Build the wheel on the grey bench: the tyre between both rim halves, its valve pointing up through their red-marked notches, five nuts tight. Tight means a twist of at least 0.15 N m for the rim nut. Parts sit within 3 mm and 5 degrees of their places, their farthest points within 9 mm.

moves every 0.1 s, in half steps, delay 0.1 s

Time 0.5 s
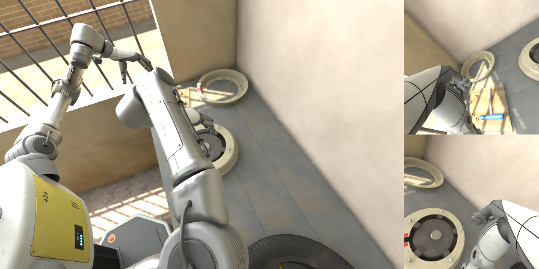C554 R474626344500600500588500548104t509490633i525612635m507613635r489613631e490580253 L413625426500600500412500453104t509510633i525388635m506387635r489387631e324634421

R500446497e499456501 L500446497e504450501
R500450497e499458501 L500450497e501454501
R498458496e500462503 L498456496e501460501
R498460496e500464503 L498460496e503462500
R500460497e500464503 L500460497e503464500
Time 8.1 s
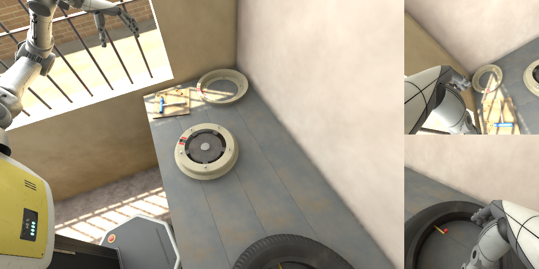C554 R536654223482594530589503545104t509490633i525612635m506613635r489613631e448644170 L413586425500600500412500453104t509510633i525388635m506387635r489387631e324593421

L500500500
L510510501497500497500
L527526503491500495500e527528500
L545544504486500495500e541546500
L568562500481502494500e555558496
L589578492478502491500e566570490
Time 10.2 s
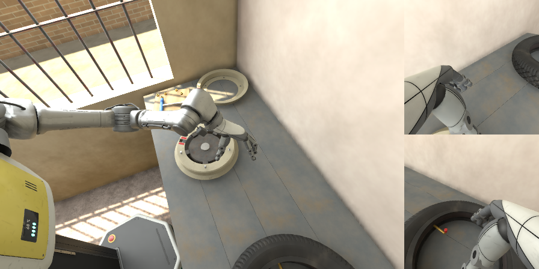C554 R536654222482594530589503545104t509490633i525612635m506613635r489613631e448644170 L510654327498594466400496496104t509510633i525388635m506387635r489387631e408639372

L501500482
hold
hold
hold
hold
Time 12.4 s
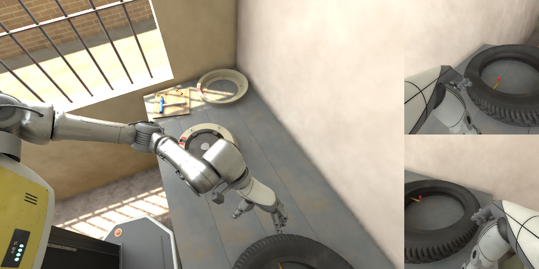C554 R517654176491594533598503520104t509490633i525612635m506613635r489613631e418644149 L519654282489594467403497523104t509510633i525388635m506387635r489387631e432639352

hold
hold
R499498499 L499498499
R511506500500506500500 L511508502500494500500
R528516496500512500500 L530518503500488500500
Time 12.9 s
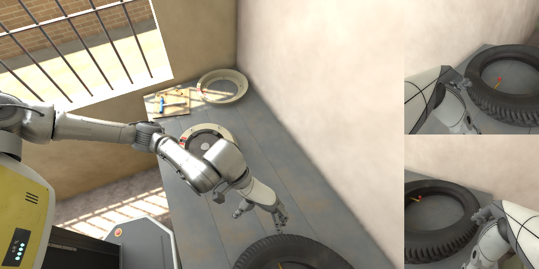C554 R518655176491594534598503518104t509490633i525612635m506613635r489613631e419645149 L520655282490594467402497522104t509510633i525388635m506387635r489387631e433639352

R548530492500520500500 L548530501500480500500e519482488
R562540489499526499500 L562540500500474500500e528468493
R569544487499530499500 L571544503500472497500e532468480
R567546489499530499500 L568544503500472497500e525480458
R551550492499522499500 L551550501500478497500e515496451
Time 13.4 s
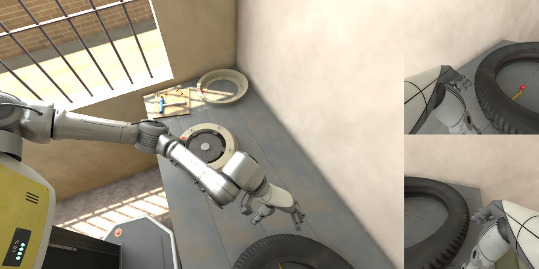C554 R535666173498594535600504495104t509490633i525612635m506613635r489613631e427647157 L538666282497594466400496499104t509510633i525388635m506387635r489387631e439633346

R531556496497514497500 L531556499500484497500e505506456
R514558502499508499500 L513558498e497512468
R503554506499504499500 L500558497e495512476
R496552507 L496556496e493514478
R496548510 L497548494
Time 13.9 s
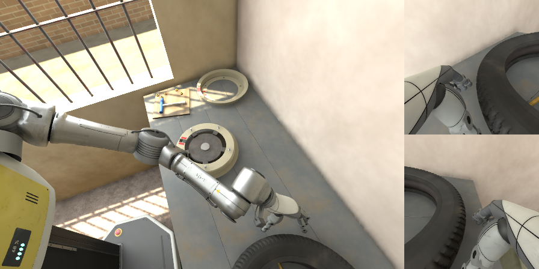C554 R540683173501594534599503488104t509490633i525612635m506613635r489613631e428651163 L542684281500594466400497492104t509510633i525388635m506387635r489387631e438636339

R498530517 L497530486
R498510523 L496510478
R498498526 L498500476
R497496527 L496496478
R500496527 L495496476
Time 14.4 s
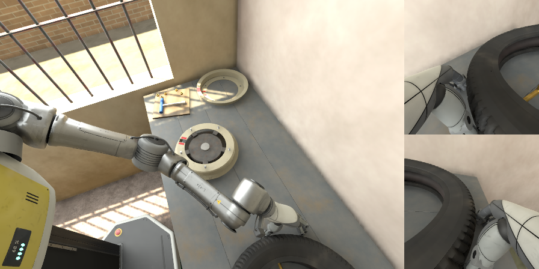C554 R540686178502594534599503487104t509490633i522613634m506613635r489613631e427654167 L542687276500594466400497492104t509511633i524387635m506387635r489387631e438637334

R498498528 L496496472
R498498526i505498501 L496496472
Ri507498501 L495496470
Ri508497501 Lt500497501i504501500
hold
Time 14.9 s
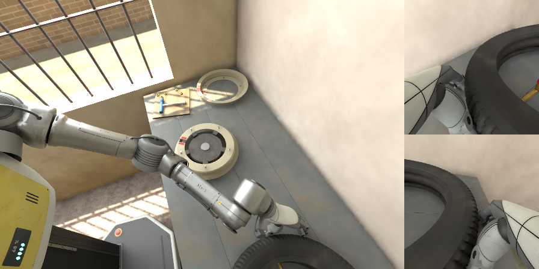C554 R540686178502594534599503487104t509489633i519615634m506613635r489613631e427654167 L543687276500594465400497494104t508512632i522388635m506387635r489387631e438637334

R498496526t500503501m500498500r500498500 L495492473t501495502i504502501m500502500r500502500
R497480524t501507501i506498501m500495500r500495500 L495476473t501492502i503505501m500505500r500505500
R497460524t502510501m501492500r500492500 L495458473t502489501i503508501m500508500r500508500
R497436524t501507501m501495500r500495500 L493432475t501491501m500505500r500505500
R497420524t501509501i506498501m501495500r500495500 L492414476t501490502i503506501m500505500r500505500
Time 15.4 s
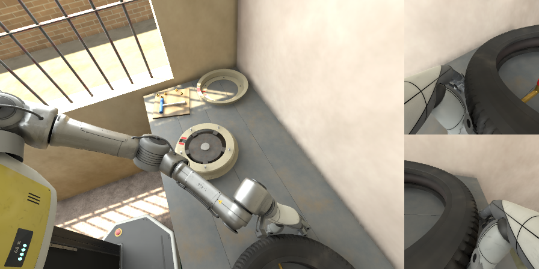C554 R540679178501594534599503487104t509491633i519615633m506606635r489606631e428653166 L542680275499594466400497494101t509510632i521390634m506395635r489394631e439636335

R497414524t501506501m500499500r500498500 L495408476t501494501i504504501m500501500
R498416523t501510502i506494502m500498500 L495410476t501489502i504507502m500501500e525466493
R499418521t501514502i506491503m500498500 L492414476t501484503i503509502m500502500r500501500
R498422526501496499500t501517503i506490504m501497501 L486416479499494499500t501481503i503511502m500503500
R496432540501488499500t501517503 L464428494499486499500t501481503e503492511
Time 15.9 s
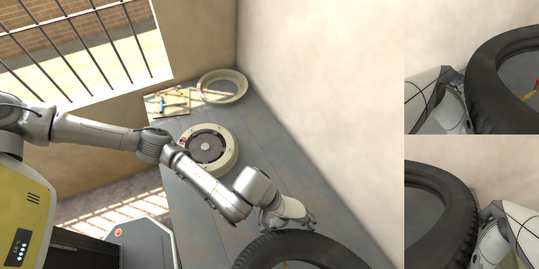C554 R540661179501594534599503489101t509492633i518615634m506604636r489604631e432648162 L541661276500594466400497492099t509509633i521390634m506398635r489397631e442631339

R494450554500482497500t501517503m501498500 L438442508499480499500t501481503e493500540
R491466568500476497500t500515502 L420464516499474499500t501482502i504511502m500501500e482510552
R493480575501474499500t500515502 L412478519499472499500t501482502e472526537
R492488577501474499500t500515502 L409486516497472500500t501481502m500501500e464538518
R490490578500474497500t500515502 L410486515499470501500t501481502e463538507
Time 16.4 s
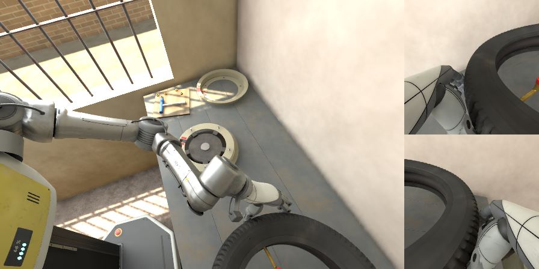C554 R540657192493594533599503511099t509494633i518616633m506603635r489604631e437645162 L520657287508594467404498471097t509508633i521390634m506399635r489397631e432638355

R490490578501474499500t500515502 L416486512499472501500t501482502i504512502m500501500e466534501
R489490574501476499500t500515502 L427486509497474500500t501482502e479520505
R488490563501484499500t500515502 L448486501499480499500t501482502i504513503e493508502
R489490547501490499500t500514502 L469486493500486500500t501482502m500501500
R490492534t500515502 L487486485499490501500t501482502
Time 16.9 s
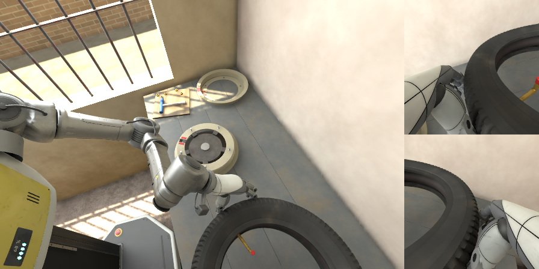C554 R539657202488594532597503525100t509494633i518616633m506603635r489604631e441644165 L505657292512594469409498458097t509508633i521390634m506400635r489397631e424644361

R490492526t500514502 L496486480t501482502
Rt500515502 Lt501482502
Rt500515502 Lt501482502
Rt500515502 Lt501482502
Rt500515502 Lt501482502 B499502507
Rt500515502 Lt501482502 B498505518
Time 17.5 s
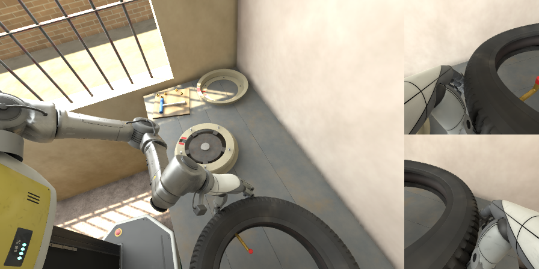C554 R539657202488594532597504526100t509494633i518616633m506603635r489604631e441644166 L505657293512594469410497457097t509508633i521390634m506400635r489397631e422645361

Rt500515502 Lt501482502 B496508531
Rt500515502 Lt501482502 B495510543
Rt500515502 Lt501482502 B493513554
Rt500515502 Lt501482502 B492515562
Rt500515502 Lt501482502 B491517569
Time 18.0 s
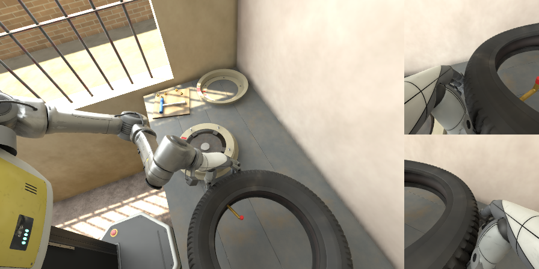C554 R543657236483594530591504541100t509494633i518616633m506603635r489604631e453644188 L495658320516594471417497444097t509508633i521390634m506400635r489397631e400645377

Rt500515502 Lt501482502 B490517573
Rt500515502 Lt501482502 B490518575
Rt500515502 Lt501482502 B490518574
Rt500515502 Lt501482502 B491517572
Rt500515502 Lt501482502 B492516567
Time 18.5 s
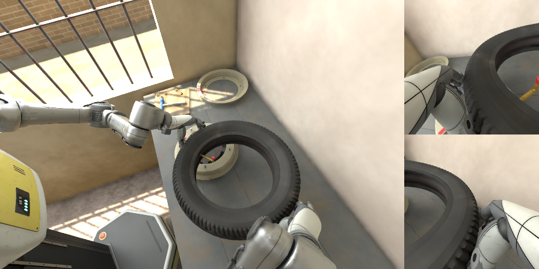C554 R534657302475594523575504566100t509494633i518616633m506603635r489604631e463644225 L463658368524594477438497421097t509508633i521390634m506400635r489397631e360645392

Rt500515502 Lt501482502 B493514559
Rt500515502 Lt501482502 B493512548
Rt500514502 Lt501482502 B495509538
Rt500514502 Lt501482502 B497506525
Rt500515502 Lt501482502 B499503512
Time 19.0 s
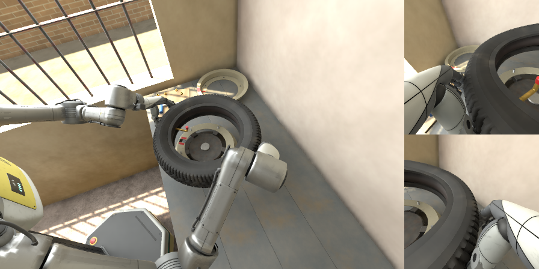C554 R520656337471594519563504578100t509494633i518616633m506603635r489604631e463644249 L439657390528594482452497412097t509508633i520390634m506400635r489397631e334645396

Rt500515502 Lt501482502
Rt500515502 Lt501482502
Rt500515502 Lt501482502
Rt500515502 Lt501482502
Rt500515502 Lt501482502
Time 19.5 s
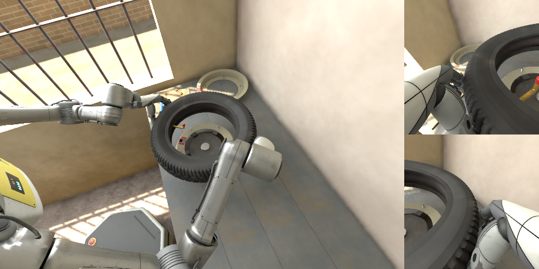C554 R521657337471594519562504578100t509494633i518616633m506603635r489604631e463644250 L439658390528594482453497412097t509508633i521390634m506400635r489397631e333645396

Rt500515502 Lt501482502
Rt500515502 Lt501482502
Rt500515502 Lt501482502
Rt500515502 Lt501482502
Rt500515502 Lt501482502
R476498514t500515502 L512494484500494497500t501482502
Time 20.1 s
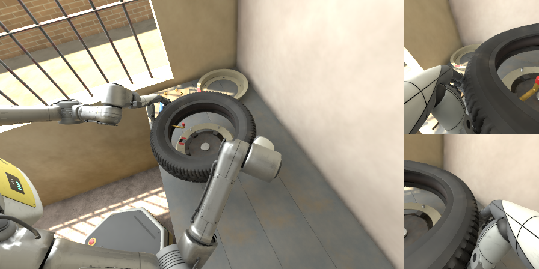C554 R520657337471594519562504578100t509494633i518616633m506603635r489604631e463644250 L439658390528594482453497412097t509508633i521390634m506400635r489397631e333645396

R476512514503498497500t500515502 L511508483t501482502
R478524512t500514502 L511518483500494497500t501482502
R478526512t500515502 L511518483t501482502
R478524512t500514502 L512518484t501482502
R476522514t500515502 L512516484500494497500t501482502
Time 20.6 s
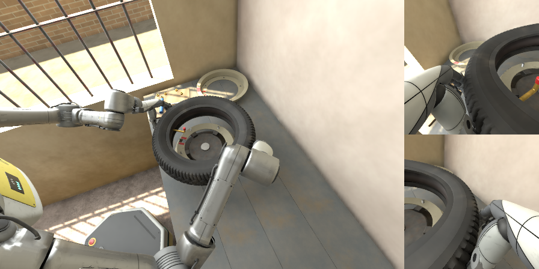C554 R520665337471594519562503579100t509494633i518616633m506603635r489604631e461646249 L439665389528594482453497412097t509508633i521390634m506400635r489397631e330648394

R476520514t500515502 L512516484t501482502
R476520514t500515502 L512516484t501482502
R478522512t500515502 L514514485t501482502
R478522512t500515502 L514512485t501482502
R476520514t500514502 L514514485t501482502e517502491
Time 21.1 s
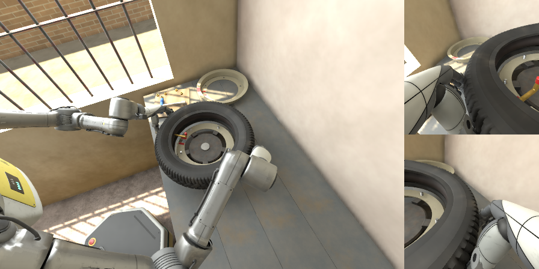C554 R520673337471594519562503579099t509494633i518616633m506603635r489604631e458649248 L439674389528594483454498411097t509508633i521390634m506400635r489397631e328651392

R476520514t500514502 L512516487t501482502
R478520515t500515502 L512514487t501482502
R476522514t500514502 L514514485t501482502
R478520512t500514502 L514512485t501482502
R478518512t500514502 L514508485t501482502
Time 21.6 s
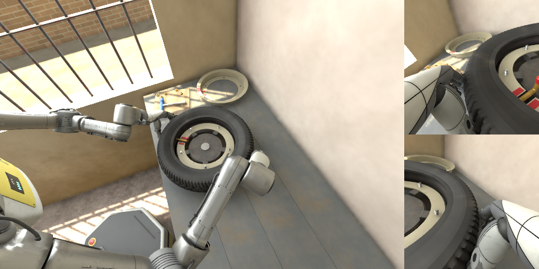C554 R520681337472594519562503579099t509494633i518616633m506603635r489604631e456651249 L439682389528594483454498411097t509508633i521390634m506400635r489397631e326652390

R478508512t500514502 L514502485t501482502
R478506515t500514502 Lt501482502
R478506515t500514502 Lt501482502
Rt500514502 Lt501482502
Rt500514502i503489504 Lt501482502i502513502
R485504511t500512502i503490503m501500500r500502500 L508500491t501485503i502511503m501499501r500499500
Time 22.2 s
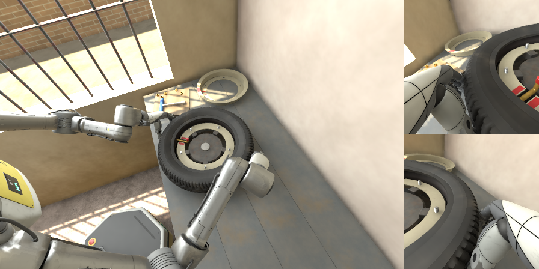C554 R520681337472594519562503579100t509494633i518616633m506603635r489604631e456651249 L439682389529594482454498411097t509507633i521389634m506400635r489397631e326652390

R493504505t500504502i503493503m501505501r500505500 L501500496t500494502i502505502m501493500r500494500
R501502499t499498500i503496502m501509500r500508500 L493498502t500501501i502500502m500489500r500492500
R508502491t500497500m501508500r500507500 L488498508500496500500t500502500i502501502m500490500r500492500
R515500487i504498501 L483498512t500502500i503499501m500494500r500495500
R519494485 L481496515
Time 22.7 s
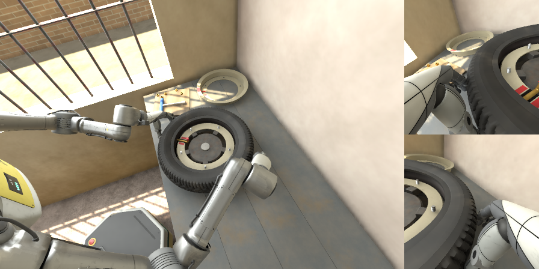C554 R524682336472594520562502579104t509490633i522613635m506612636r489613631e457650249 L436682391529594482455497411104t509510633i524389635m506388636r489387631e324653390

R512480490i504500501 L483482512500500500500e491488516
R503462497 L490462505e502484518
R500440500i501500500 L494438500e515480519
R501422499t500501500i500499500m500499500r500499500 L494418500t500499501i500501501m500501500r500501500e522474523
R497412500496496499500i500501500 L497404503500506503500t500499500e528464531
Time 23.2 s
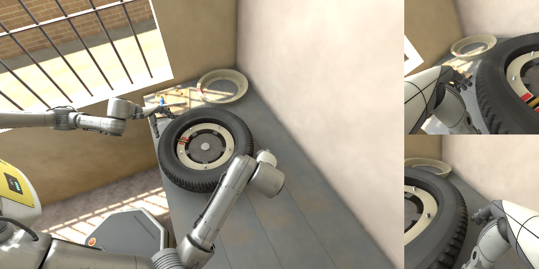C554 R525670335472594520562502579104t509490633i525610636m507612636r489613631e461646248 L435670392530594482455497411104t509510633i525388635m506388636r489387631e324649395

R492410509491488498500t500503501 L500402506499514507500i500502501e535452538
R484424520486474495500i500502500m500501500r500498500 L507422510499530516500t500497501i500503501m500503500r500503500e537438548
R476444532480462492500t500507502m500499500r500495500 L516452515500548527500t500496501m500501500r500506500
R469464539475452488500t500502500r500499500 L522474518503558532500t500501500i500498500r500501500
R466474542474446484500t500503500i500497500m500496500r500497500 L522482518504562531500t500500499i500501500m500502500r500501500
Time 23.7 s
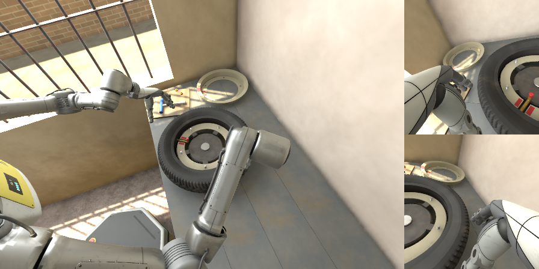C554 R521654340476597497538512592099t510496635i525610635m507611636r489609631e473633255 L437653395504597477429487430100t509507634i525390636m506390636r489392631e335632407

R462482541474444481500t500501499i500495500m500496500r500495500 L520486513508562529500t501497500i500502500m500504500r500504500
R459486541476444478500t500502500i500495500m500495500r500495500 L517488511511562526500t501495500i500502500m500505500
R459488541481442477500t500503500i500496500m500496500r500495500 L517488508515562525500t501495500i500502499m500504500r500505500
R461488540483442477500t501503500i500496500m500496500r500496500 L517488508517562523500t501496500i500503498m500504500r500505500
R460490537485442475500i500496500m500495500r500495500 L517490508518562522500t501495500m500504500r500505500
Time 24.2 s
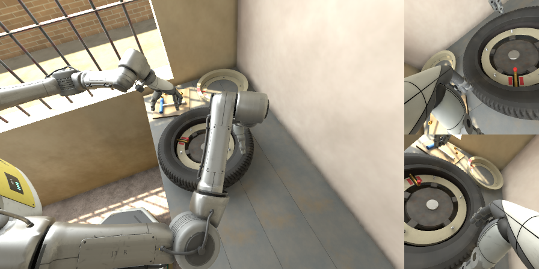C554 R512650352511595470486532594087t510500634i525601636m506604636r489601631e478623268 L442650399467594500407468483086t510500634i524401637m506397636r489399631e348613412

R459490536489442474500t500503500i500496500m500495500r500496500 L514490508521562519500t501495500i500488497m500505500r500505500
R459490533492442473500t501503500i500496500m500495500r500495500 L513490507523562516500t501495500m500505500r500505500
R460490531492444473500t501504500i500496500m500495500r500496500e497494530 L512490505523564513500t501495500i500492499m500505500r500504500
R463490531495446476500i500496500m500495500r500496500 L510492507523560510500t501495500m500505500r500504500
R466492528498450479500t501503500i500496500m500495500r500497500 L509494505522554509500t501496500m500505500r500503500
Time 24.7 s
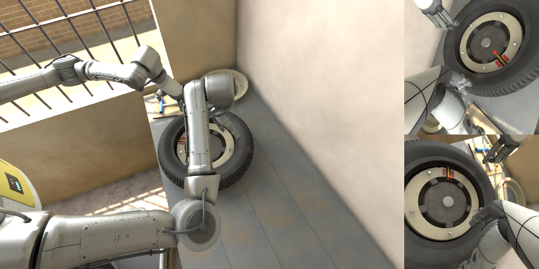C554 R503648361548585479449546573074t511505634i524595636m506595636r489594631e478620275 L446648403466585540416453528080t512492634i525388635m506405636r489406631e357601411

R474494519499460483500t501503500i500496500m500496500 L504494504517542505500t500499500i500501500m500500499r500496500
R482496511500474489500t501503500 L501494501511526502500t500494500i500505501m500501499r500496500
R489496506500488494500t501504500 L499496501504514501500t500499500i500501500m500502500r500502500
Ri500498500m500498500 Li500503500
R497498500t500499500i501500500m500500499 Li500505500
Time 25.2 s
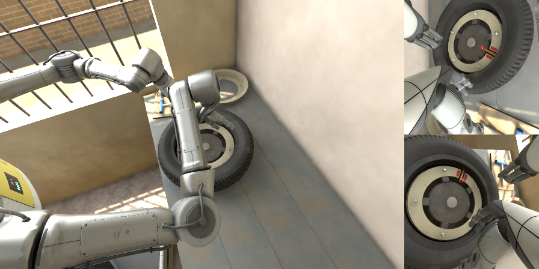C554 R501647364557581488442551563066t512509634i524591636m506591636r489593631e478620275 L447648404473581552423449539074t512490634i524393636m506407635r489407631e359598411

Rt500501500i500501500 Li500509500
Ri500501500m500501500 Li500510500
Rt500501500 Li500510500
Lt500497500i500499500m500501500
Lt500501500i501500500m501500500 B503500500
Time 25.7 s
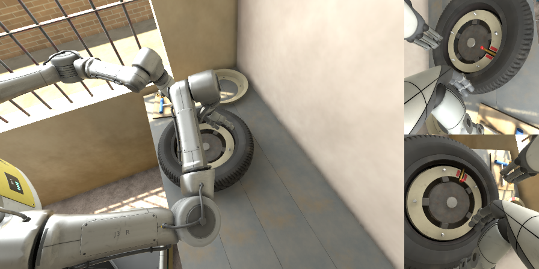C554 R501648364557581487442551563066t512510634i525592636m506592635r489593631e478620275 L447648404473581552423449539067t512490634i524404636m506408635r489407631e359599411

Lt500501500i500503500m501500500 B510502500
Li500504500m500499500 B520503500
Lt500501500i500503500 B529504500
Li500502500m499500500 B535505501
B540506501
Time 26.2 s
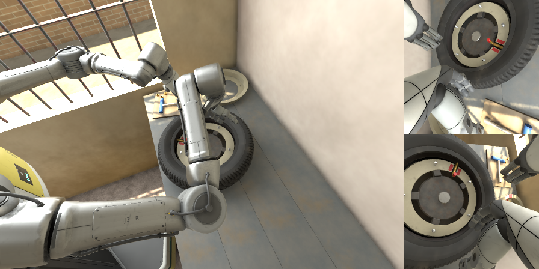C554 R507648374557581488442551563066t512510634i525592636m506592635r489593631e485620286 L454648415472581551423449539067t512491634i525407636m506407635r489407631e365599421

B544507501
R496494496501500499500 B545507500
B544506500
B540506501
B535505501
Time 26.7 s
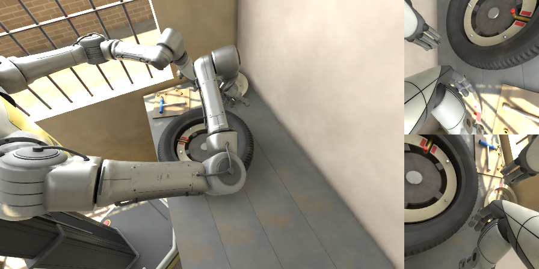C554 R521648397557581488442551563066t512510634i525592636m506592635r489593631e497620306 L467648437472581551423449539067t512491634i525408636m506408635r489407631e377599441

B529504500
B521503500
B512502500
L496496496
hold
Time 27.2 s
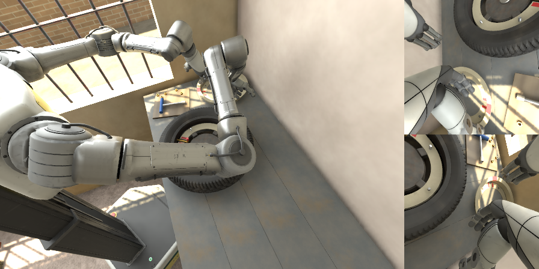C554 R525647403557581488442551563066t512510634i525592636m506592635r489593631e503620314 L471648444472581551423449539067t512491634i525408636m506408635r489407631e382599450

hold
hold
R499502504
hold
hold
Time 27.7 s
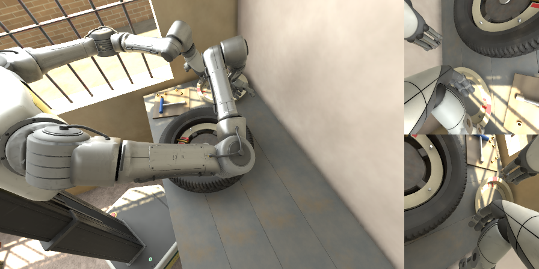C554 R525648404557581488442551563066t512510634i525592636m506592635r489593631e502620315 L471648444472581551423449539067t512491634i525408636m506408635r489407631e382599449

hold
hold
hold
R499502516500498500500 L498504514500498500500
R501508534500496500500 L498508528500496500500
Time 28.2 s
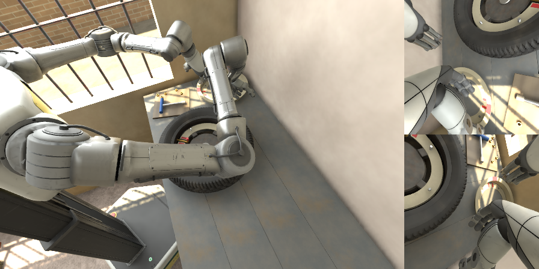C554 R525648404557581488441551563066t512510634i525592636m506592635r489593631e502620316 L471648444472581551423449538067t512491634i525408636m506408635r489407631e382599450

R504514555500494500500 L498514547500494500500
R507518572500494500500 L497520560500494500500
R508520583501492499500 L497522568501492499500
R508522589501490499500 L499524572501492499500
R509522590501490499500 L500524571501492499500
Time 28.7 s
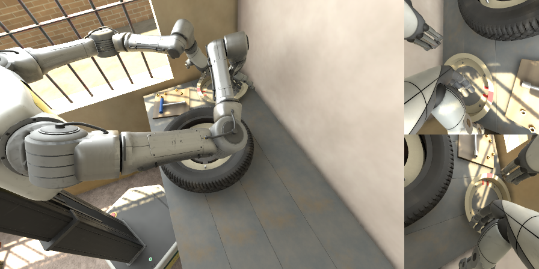C554 R528655427557581492436551558066t512510634i525592636m506592635r489593631e498616334 L471655463468581549420449532067t512491634i525408636m506408635r489407631e381600450

R508522589501490499500 L500522568501492499500
R506520579501490499500 L498520561501492499500
R505514565501492499500 L498516552501494499500
R503508544 L497510535500496500500
R501502523 L498504520
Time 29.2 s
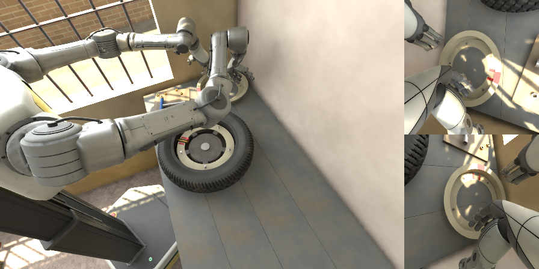C554 R530660445558581495433551554066t512510634i525592636m506592635r489593631e489608355 L472660477465581547418449527067t512491634i525408636m506408635r489407631e384600448

R499500507501498499500 L499500507501500499500
hold
hold
hold
hold
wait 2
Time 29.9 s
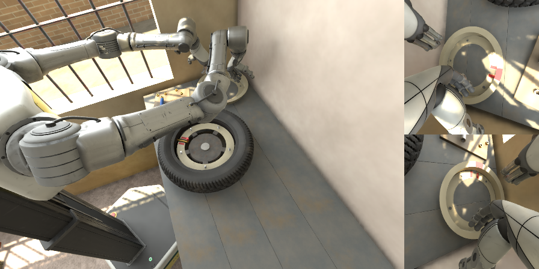C554 R531660446558581496433551554066t512510634i525592636m506592635r489593631e488608356 L472660478466581547418449527067t512491634i525408636m506408635r489407631e384600448

R494496497
hold
hold
hold
R500520497 L497520500
R500544497 L496542502
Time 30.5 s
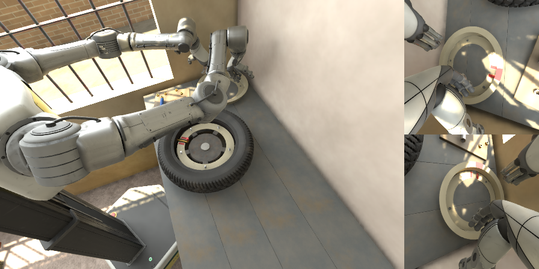C554 R531663446558581496433551554066t512510634i525592636m506592635r489593631e487608356 L472663478465581547418449527067t512491634i525408636m506408635r489407631e384601448

R501564499 L496564502
R503572497 L496574502
R501568496 L494570500
R501556493 L493558499
R507536490 L486536503
